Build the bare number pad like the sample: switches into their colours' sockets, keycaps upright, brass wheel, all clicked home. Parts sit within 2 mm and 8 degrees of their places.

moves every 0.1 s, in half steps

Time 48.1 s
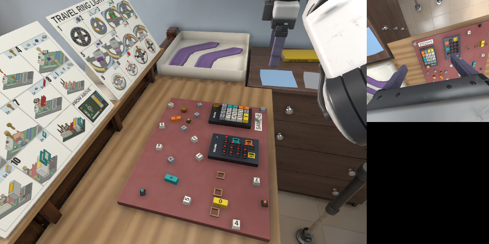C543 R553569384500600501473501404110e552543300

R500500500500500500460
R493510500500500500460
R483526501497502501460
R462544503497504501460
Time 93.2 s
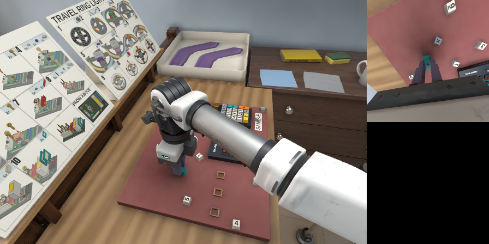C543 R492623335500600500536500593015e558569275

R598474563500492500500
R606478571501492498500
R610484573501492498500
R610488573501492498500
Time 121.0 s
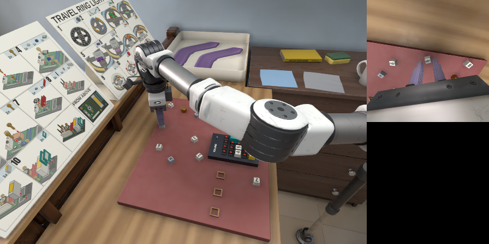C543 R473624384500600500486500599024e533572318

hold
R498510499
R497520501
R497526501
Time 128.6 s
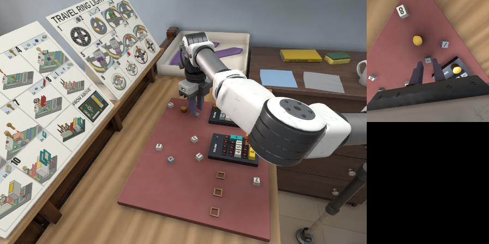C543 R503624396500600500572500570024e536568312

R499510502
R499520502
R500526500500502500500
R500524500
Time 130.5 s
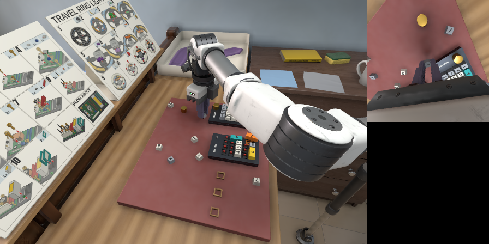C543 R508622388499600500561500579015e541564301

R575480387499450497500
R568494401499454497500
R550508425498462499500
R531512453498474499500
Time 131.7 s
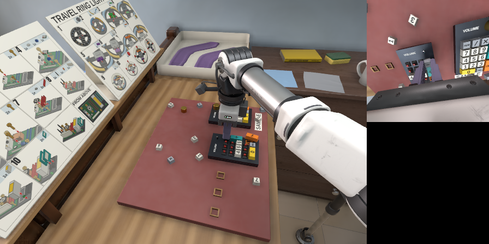C543 R524622363500600500524500597015e557561280

hold
R500504500
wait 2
R500500500500500500510
R500500500500500500509
hold
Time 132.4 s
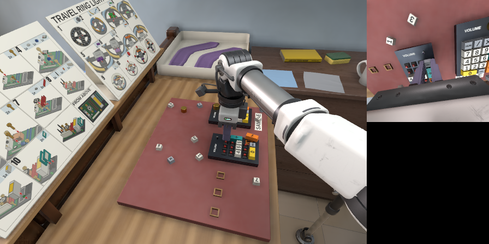C543 R524623363500600500524500597015e556562279

hold
hold
hold
R500496500
R499488497
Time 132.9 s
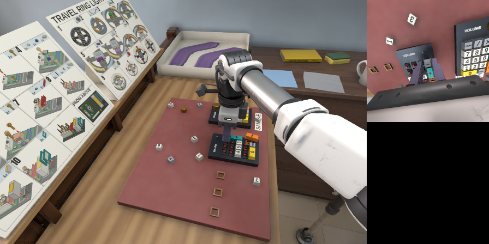C543 R524623363500600500524500597024e556562280

R497486491
R496490478
R497498476
R498506484
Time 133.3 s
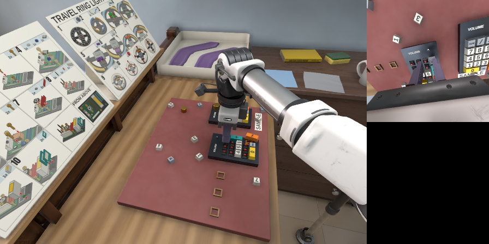C543 R524621360500600500524500597024e559562277

R499516497
R500528500
R500530500
R502530501
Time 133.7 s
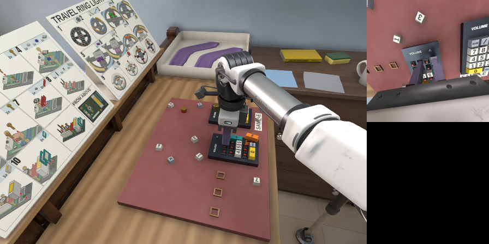C543 R523622359499600501524500597024e559563276

hold
hold
R500506500
R498488499497498498500
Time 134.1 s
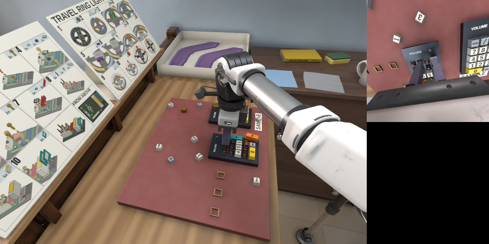C543 R523622359500600501524499597024e559563276

R486480496498488499500
R468480491499474502500
R436490481499458502500
R408498472498446499500
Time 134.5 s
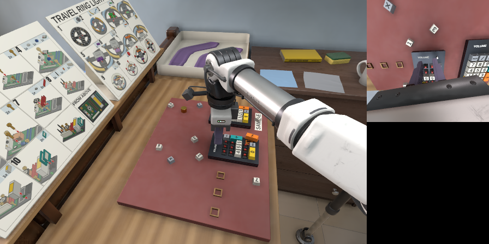C543 R514619357500600500502500600024e559560278

R392502464500440500500
R387506463499440502500
R389510464499440502500
R397514467499440502500
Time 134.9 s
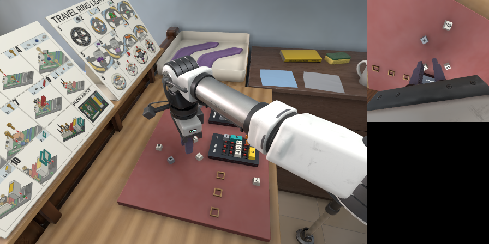C543 R492621349501600500460500592024e554560283

R421520474501450503500
R448520484501464503500
R474514492499480502500
hold
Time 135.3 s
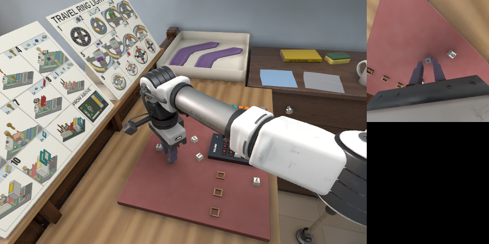C543 R482624346500600500440500580024e550562287

hold
hold
R500510500
R497520501
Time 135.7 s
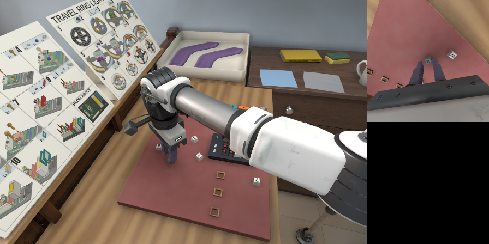C543 R482625346500600500441500580024e550562287

R497526501500502500500
R500524500
R502514501
R500506500
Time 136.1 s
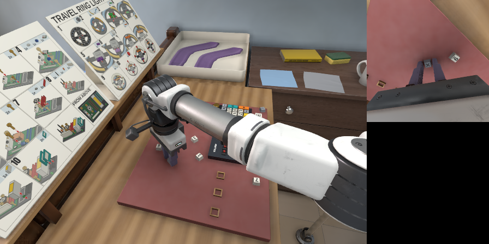C543 R482629346500600500441500581024e549565287

hold
hold
R500500500500500500476
hold
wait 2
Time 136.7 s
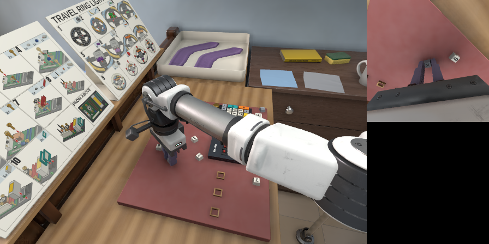C543 R482629346500600500441500581016e549565287

hold
hold
R502500501500498500500
R514482504500490500500
R534464511500480500500e518480488
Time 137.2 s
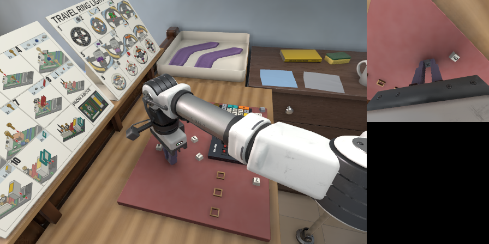C543 R483628347500600499439500579015e550564287

R564456519502468501500e528474480
R590464527501458498500e530488470
R607472531501452498500e531492468
R614480535501450498500e526506469
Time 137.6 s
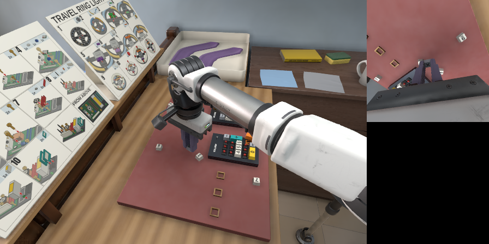C543 R500620352499600500420499560015e556560281

R612490534500450500500e524500475
R604496531499452497500
R581506523499462497500
R553512514501472498500
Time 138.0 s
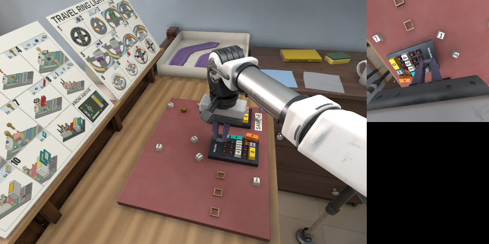C543 R520619358499600500405500532015e560558277

R526510508501484498500
R509504504
hold
hold
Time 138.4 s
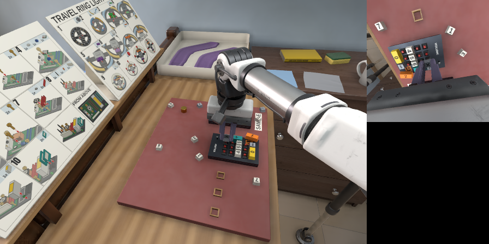C543 R523620359500600500403500525015e561557277

R498504499
R500508500
R500514500
R500518500
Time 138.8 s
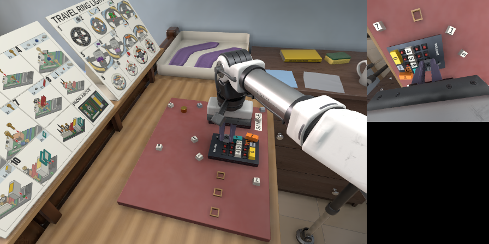C543 R523622359500600500403500525015e561558277

hold
hold
hold
R500502500500500500510
R500502500500500500509
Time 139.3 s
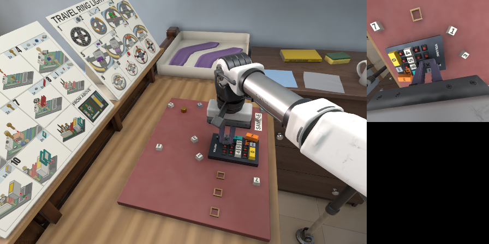C543 R523623359500600500403500525015e561558277

hold
hold
R499496502
R499488502
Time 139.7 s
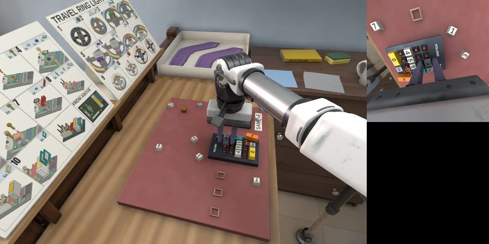C543 R523623359500600500403500525024e561558277

R491484503
R478490507
R476498508
R485506504
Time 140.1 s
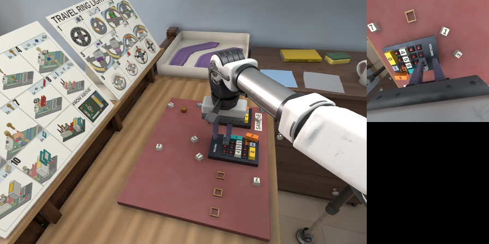C543 R520621360500600500403500525024e559558279

R496514499
R500528500
R502530501
R502530501
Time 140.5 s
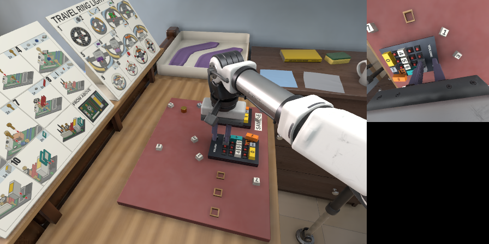C543 R519622360500600500403500525024e558558279

hold
hold
R502506501
R501486503500502500500
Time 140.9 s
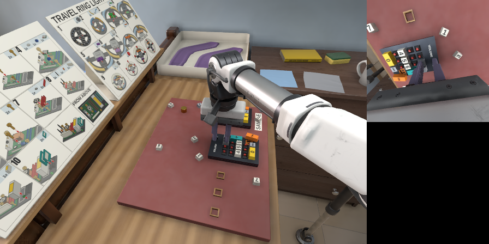C543 R519622360501600499403501525024e558558280

R497480519502512501500e491500511
R489480541501524503500e472504527
R477490578501540503500
R467498610500552500500
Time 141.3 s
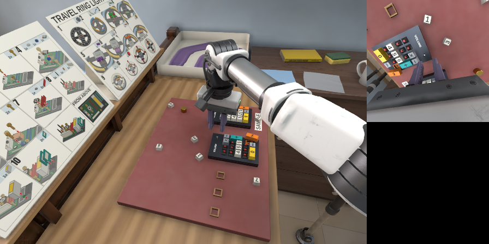C543 R517619368500600500408500540024e553558286

R464502633500558500500
R464506637500560500500
R463512634500560500500
R466516626502558501500
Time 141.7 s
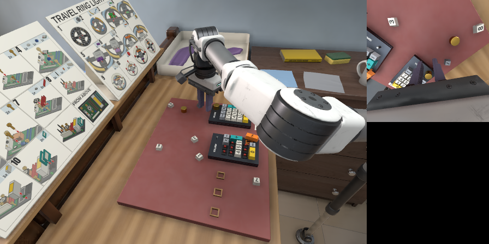C543 R509621399501600499437501577024e538562311

R473520598502548501500
R482520563502536501500
R490514529501520503500
hold
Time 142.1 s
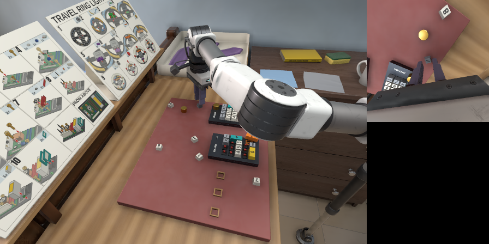C543 R506624410500600500455500589024e533566325

hold
hold
hold
R500508500
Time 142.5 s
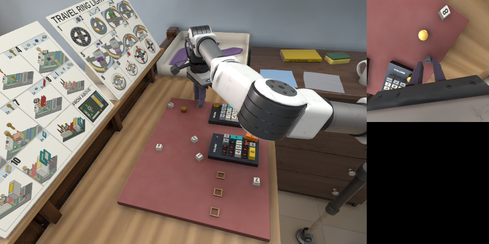C543 R506624410499600500455500589024e533566325

R499518497500498500500
R499526497
R500524500
R502514501
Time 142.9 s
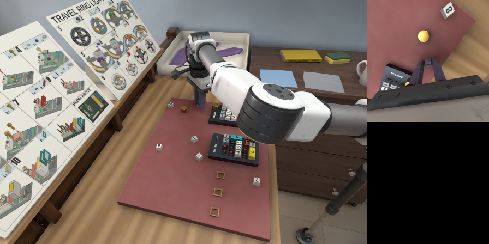C543 R506629410499600500454500589024e533568324

hold
hold
R500500500501500498476
hold
R500502500500500500500
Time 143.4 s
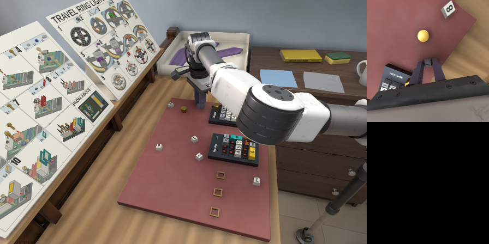C543 R506629410500600500454500589024e533569324

R500500500
R500500500
hold
R499500497500498500500
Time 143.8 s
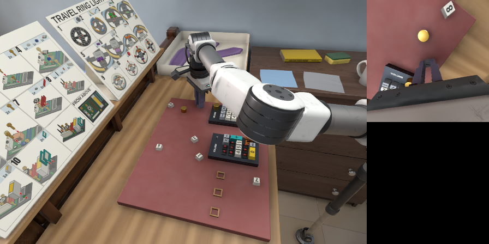C543 R506629410500600500454500589015e533568324

R504486486500492500500
R509470468500482500500
R518462437500470500500e519478438
R526466407500458500500
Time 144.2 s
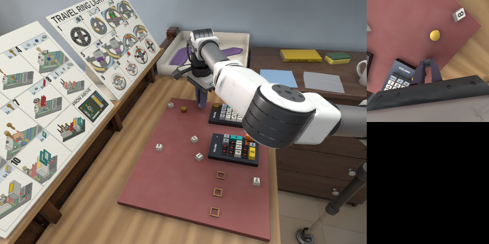C543 R508624404499600500444500583015e535565318

R533472385501452498500
R537478376499450497500
R538484371498450499500
R538490371498450499500
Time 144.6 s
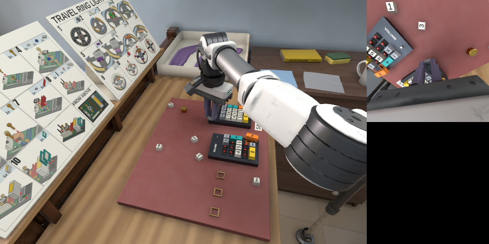C543 R515619379499600500419499559015e546560295

R538496379498452499500e579490399
R533500392499454497500
R523508422499462497500
R514512450500474500500
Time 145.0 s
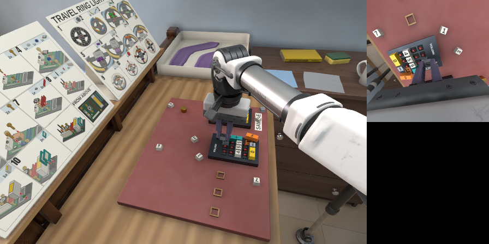C543 R521619359500600500406500533015e561558277

R507510476500486500500
hold
hold
hold
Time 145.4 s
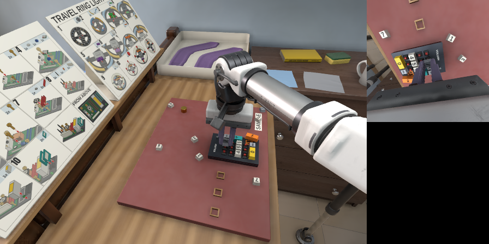C543 R522620354500600500403500524015e564558274

R498504499
R498508496
R499514497
R501516498
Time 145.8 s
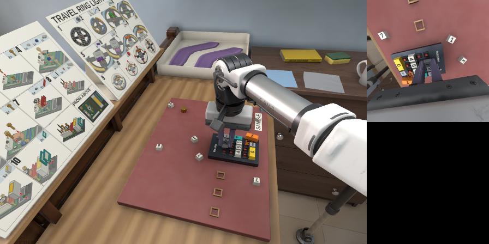C543 R522622354500600500403500525015e564559274

R500512500
hold
R500502500
hold
R500502500500500500510
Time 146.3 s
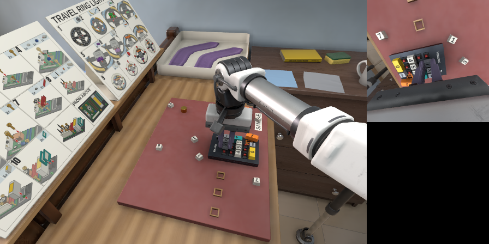C543 R522623354500600500403500525015e564559274

R500500500500500500509
R500500500
hold
hold
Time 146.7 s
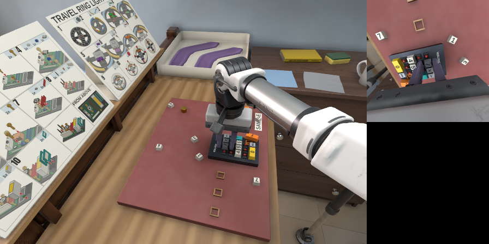C543 R522623354500600500403500525024e564559274

R499492502
R494486501
R485486504
R476494508
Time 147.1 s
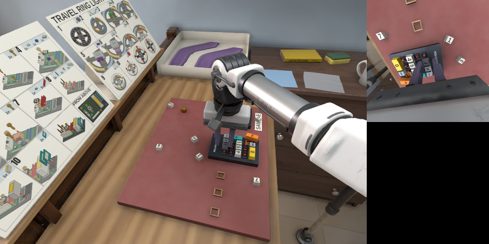C543 R520621354500600500403500525024e563559275

R479502506
R492510502
R500522500
R500530500
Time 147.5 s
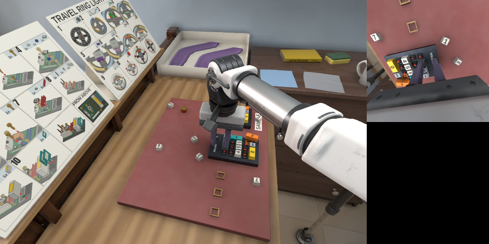C543 R518622355500600500403500525024e561559276

R500530500
hold
hold
R500506500
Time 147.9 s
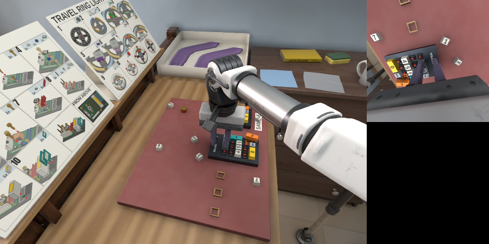C543 R518622355500600500403500525024e561559276

R502486501499502502500
R508480510499510502500
R520480521501520503500
R537490539500536500500e484506509
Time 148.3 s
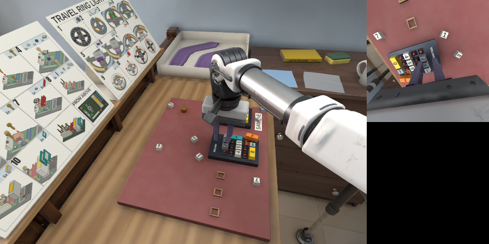C543 R521619358500600500406500534024e561558277

R554496555500552500500
R571498574500562500500
R582500586500564500500
R586504591501564498500
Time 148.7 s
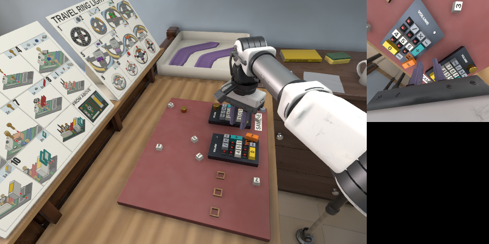C543 R536619373499600500429500570024e554558284

R586506591501564498500
R586508591501566498500
R585510588500566500500e445508593
R577512580500564500500
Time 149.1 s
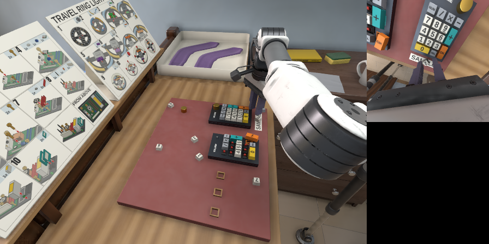C543 R553621392499600500469500595024e544559300

R565512568501558498500
R545514547501544498500
R529516529501530498500
R513510513500516500500
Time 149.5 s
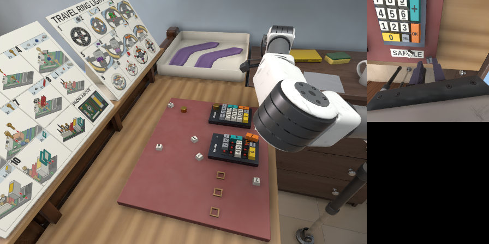C543 R562624401500600500497500600024e538561314

R504504505
hold
hold
hold
R499510502500498500500
